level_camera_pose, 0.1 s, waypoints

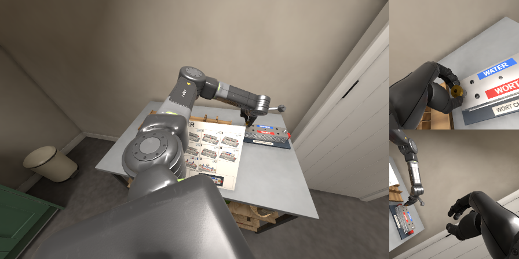R 443 118 72, 14 74 65, -40 -56 72, 14, tips 15 32 124, 24 61 126, 6 62 125, -10 40 66, -21 39 60. L 291 517 555, 2 100 1, -12 2 -99, 22, tips 15 -27 124, 24 -64 126, 7 -64 125, -10 -43 56, -22 -42 51. Base. Head 67 44. Camera 624, -3 71 70, 100 4 0
R611529268514574565460444572014t500500500i500500500m500500500r500500500l500500500 L573629389502600501488502401022t500500500i500500500m500500500r500500500l500500500 B500500500 E500500

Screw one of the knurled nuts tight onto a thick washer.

R611529268514574566460444572015t500499500i500500499 L573630389502600502487502401008t501482495i499510498m500509496 E498497
